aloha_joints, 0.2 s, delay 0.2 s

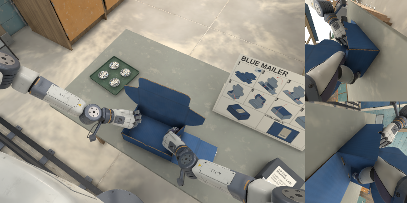R joints 58 50 -117 102 -42 -26 46, 476 -168 803, 74 -8 -67, 3 100 -10, 0, tips 14 41 123, 21 56 126, 4 51 125, -12 48 120, -27 49 109. L joints 65 35 -122 100 -31 -24 52, 478 45 820, 64 -7 -76, 4 100 -5, 4, tips 16 -38 123, 21 -57 124, 4 -58 125, -13 -59 122, -28 -59 110. Torso joints 808. Base. Camera 138 -201 1656, 47 21 -86, 39 -92 -1
[1.137, 0.605, -2.124, 1.744, -0.546, -0.426, 0.910, 0.05, 0.016, -0.038, 0.123, 0.021, -0.057, 0.124, 0.004, -0.058, 0.125, -0.013, -0.059, 0.122, -0.028, -0.059, 0.110, 1.004, 0.867, -2.044, 1.776, -0.734, -0.447, 0.795, 0.00, 0.014, 0.041, 0.123, 0.021, 0.056, 0.126, 0.004, 0.051, 0.125, -0.012, 0.048, 0.120, -0.027, 0.049, 0.109, 0.808, 0.000, 0.000, 0.000]

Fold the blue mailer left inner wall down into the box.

[0.940, 0.645, -1.977, 1.709, -0.878, -0.521, 0.956, 0.00, 0.015, -0.055, 0.116, 0.020, -0.049, 0.121, 0.005, -0.052, 0.122, -0.012, -0.055, 0.120, -0.027, -0.056, 0.109, 0.995, 0.860, -2.045, 1.758, -0.739, -0.433, 0.800, 0.00, 0.018, 0.062, 0.115, 0.020, 0.042, 0.120, 0.004, 0.045, 0.122, -0.012, 0.048, 0.120, -0.027, 0.049, 0.109, 0.807, 0.000, 0.000, 0.000]
